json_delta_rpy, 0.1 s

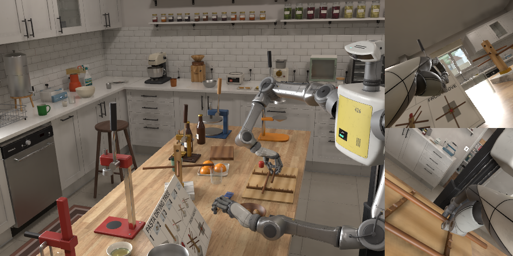R 287 -381 94, -18 11 -98, -84 50 21, 6, tips 17 42 135, 26 64 136, 7 64 136, -11 43 71. L 690 1 114, 53 -63 -57, -45 36 -81, 0, tips 27 -88 110, 25 -98 118, 5 -91 120, -14 -84 114. Base. Camera 1094 1339 942, -21 -93 -31, -97 23 -4

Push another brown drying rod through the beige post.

{"right": {"position": {"x": 2.4, "y": -5.5, "z": 4.9}, "rotation": {"roll": 0.0, "pitch": -1.2, "yaw": 3.4}, "grip": 0.00}}
